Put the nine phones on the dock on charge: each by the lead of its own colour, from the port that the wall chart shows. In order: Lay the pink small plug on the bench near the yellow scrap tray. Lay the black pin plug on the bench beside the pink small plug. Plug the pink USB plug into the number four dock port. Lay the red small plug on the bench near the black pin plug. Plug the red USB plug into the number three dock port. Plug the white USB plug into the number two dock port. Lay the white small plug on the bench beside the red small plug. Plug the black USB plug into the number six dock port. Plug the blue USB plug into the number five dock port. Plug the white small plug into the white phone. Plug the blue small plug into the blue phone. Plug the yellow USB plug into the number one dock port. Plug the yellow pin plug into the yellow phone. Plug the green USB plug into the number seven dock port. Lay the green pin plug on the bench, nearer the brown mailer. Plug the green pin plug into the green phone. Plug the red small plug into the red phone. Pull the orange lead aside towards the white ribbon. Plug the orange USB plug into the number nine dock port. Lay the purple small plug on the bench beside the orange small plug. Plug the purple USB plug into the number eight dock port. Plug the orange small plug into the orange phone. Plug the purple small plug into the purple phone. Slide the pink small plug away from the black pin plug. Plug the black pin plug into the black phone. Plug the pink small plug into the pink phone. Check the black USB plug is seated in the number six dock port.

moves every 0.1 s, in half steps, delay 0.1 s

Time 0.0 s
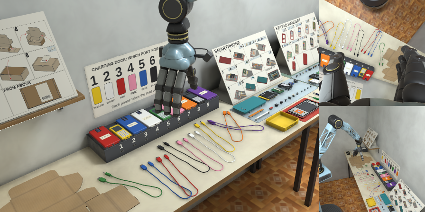C529 R506614482501600500450500414153t500408676i530590678m500590678r470590678e589471452

hold
Ri500503499r500503499
Ri500513494r500513494
Ri500520490r500520490
Ri500528483r500528483
Ri500521485r500521485
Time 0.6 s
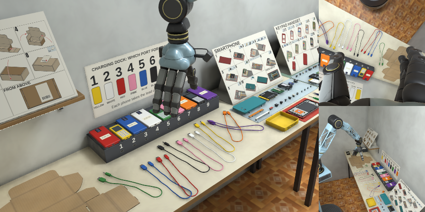C529 R506614482501600500450500414153t500408676i530606671m500590678r470606671e589471452

Ri500511491r500511491
Ri500505496r500505496
hold
Ri500507494r500507494
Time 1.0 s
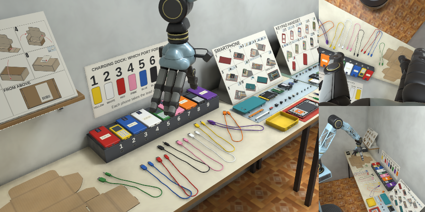C529 R506614482501600500450500414153t500407676i530619662m500590678r470619662e589471453

Rt500504500m500497500
Rt500507500m500493500
R500498500t500510500m500490500
Rt500510499m500490499
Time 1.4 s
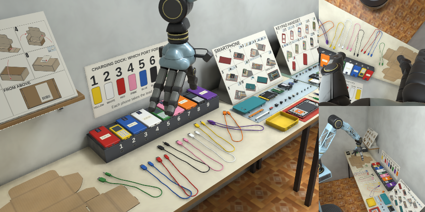C529 R506614482501600500450500414149t500413676i530624657m500585679r470624657e589471453

Rt500510499m500490499
Rt500508500m500490500
Rt500506500m500490500
Rt500506500m500489500
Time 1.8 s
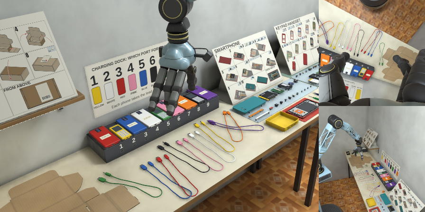C529 R506614482501600500450500414125t500424676i530625657m500572678r470625657e589471452

Rt500507500m500489500
Rt500508500m500489500
Rt500508499m500489500
Rt500508500m500488500
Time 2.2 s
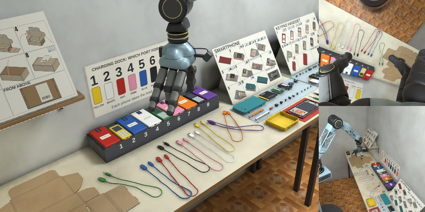C529 R506614482501600500450500414104t500431676i530625657m500558678r470625657e589471452

Rt500508499m500488497
Rt500509500m500488492
Rt500510500m500489487
Rt500510500m500490485
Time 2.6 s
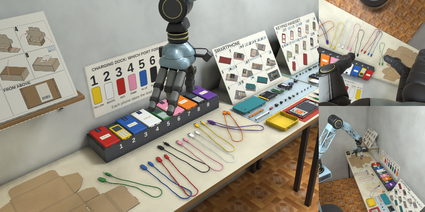C529 R506614482501600500450500414078t500441676i530625657m500542673r470625657e589471452

Rt500509500m500491490
Rt500510495m500490495
Rt500511490m500490499
Rt500511486m500489500
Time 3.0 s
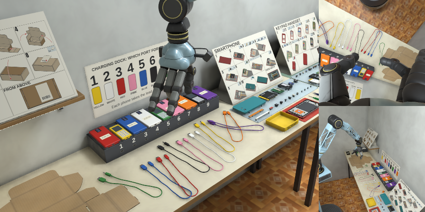C529 R506614482501600500450500414050t500455672i530625657m500528660r470625657e589471452

Rt500510486m500489500
Rt500510491m500495500
Rt500508496m500495500
Rt500506499
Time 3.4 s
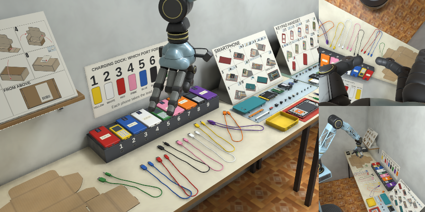C529 R506614482501600500450500414030t500466658i530625657m500519660r470625657e589471452

Rt500505500
Rt500506501
Rt500506501
Rt500506500
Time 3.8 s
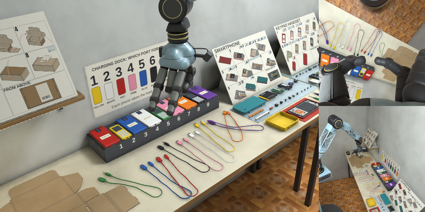C529 R506614482501600500450500414021t500473658i530625657m500517660r470625657e589471452

Rt500506500
Rt500505500
Rt500501499m500498499
Rt500502498i500498502m500495497r500498502
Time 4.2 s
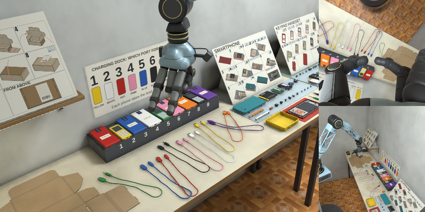C529 R506614482501600500450500414015t500479658i530625657m500517660r470625657e589471452

Rt500500499i500500499m500500499r500500499
Rt500502499i500499500m500498499r500499500
Rt500502501i500502498m500503502r500502498
Ri500503497r500503497
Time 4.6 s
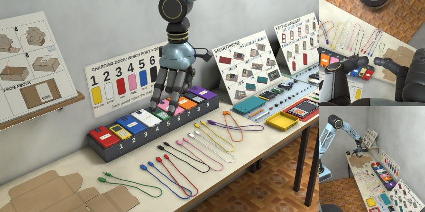C529 R506614482501600500450500414011t500480657i530620661m500514659r470620661e589471452

Ri500503497m500502501r500503497
Ri500505496r500505496 B504500499
Ri500503497r500503497 B516500497
B530500495
Ri500505496r500505496 B543500492
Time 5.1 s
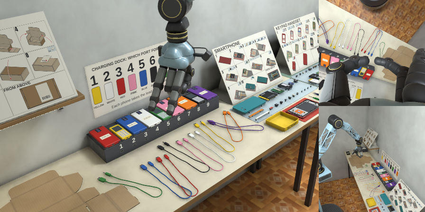C529 R503613485500600500449500414012t500481658i530620661m500516660r470620661e584471456

Ri500503497r500503497 B552500490
B557499489
Ri500505496r500505496 B557499488
Ri500505496r500505496 B553499491
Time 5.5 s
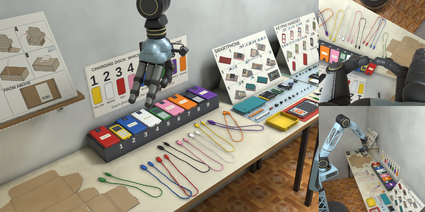C529 R488614499500600500447500415012t500481658i530619662m500516660r470620662e570471467

B544500493
Ri500503497r500503497 B532500495
B517500497
hold
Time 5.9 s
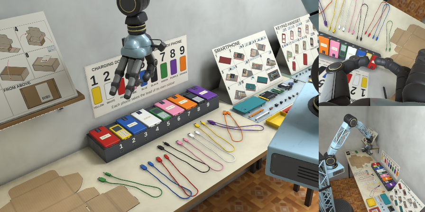C529 R473614514501600499445500417012t500481658i530624658m500516660r470624658e555471480

hold
hold
hold
hold
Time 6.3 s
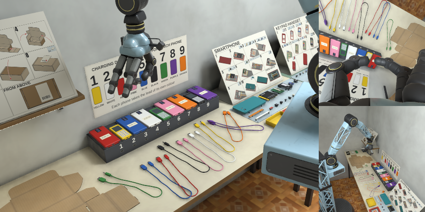C529 R473614514501600500445500417012t500481658i530625657m500516660r470625657e555471480

hold
R529500506501504502500
R560500516501510504500
R597498522500516507500
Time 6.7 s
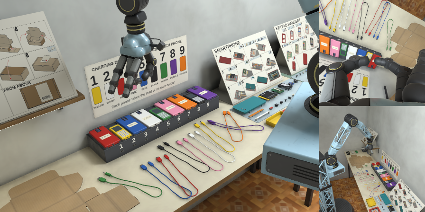C529 R477614515500600500443500418012t500481658i530625657m500516660r470625657e559469478

R617500527500520507500
R625508531502522506500
R625522531502522506500
R613552528502518506500
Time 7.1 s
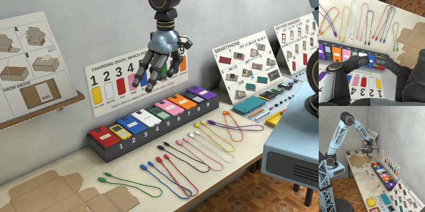C529 R499615520495600501433498426012t500482658i530625657m500516660r470625657e570464474

R592582523502516503500
R566608517501512502500
R545622512501508502500
R536628509503506500500
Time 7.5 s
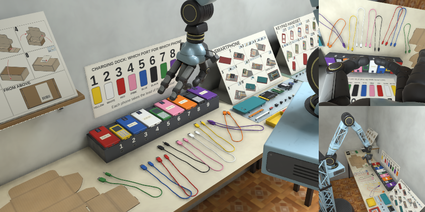C529 R519631525491600503424495435012t500482658i530625657m500516660r470625657e574466482

R530628508503504500500
R528626505501504502500
R526616506502504503500
R521590505
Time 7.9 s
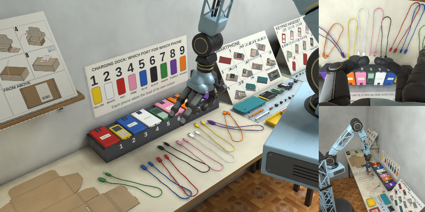C529 R527662526490599504421494438012t500481658i530625657m500516660r470625657e559485504

R513558501503502500500
R506532501
R503516500
R501506502
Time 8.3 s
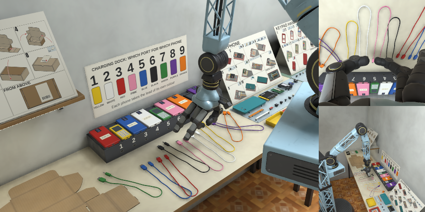C529 R529673527489599505421494439012t500481658i530625657m500516660r470625657e554491509

hold
hold
R500502500
hold
